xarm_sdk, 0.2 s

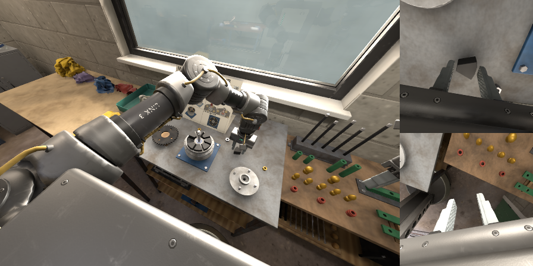R 430 -360 251, 0 0 -100, 54 -84 0, 39. L 559 -6 30, 0 1 -100, 17 99 1, 43. Base. Head 22 49. Camera 123 30 605, 61 25 -75, 38 -92 0
right.set_servo_cartesian([430.3, -359.8, 250.9, 179.8, -0.1, 32.9])
right.set_gripper_position(299)
left.set_servo_cartesian([559.3, -6.0, 30.0, 179.6, 0.1, 170.2])
left.set_gripper_position(331)
base.move(0.0, 0.0, 0.0)
head.move(22.4, 48.8)

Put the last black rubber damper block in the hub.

right.set_servo_cartesian([430.2, -359.7, 251.0, 179.8, -0.1, 32.9])
left.set_servo_cartesian([559.3, -6.0, 29.7, 179.6, 0.1, 170.2])
left.set_gripper_position(75)
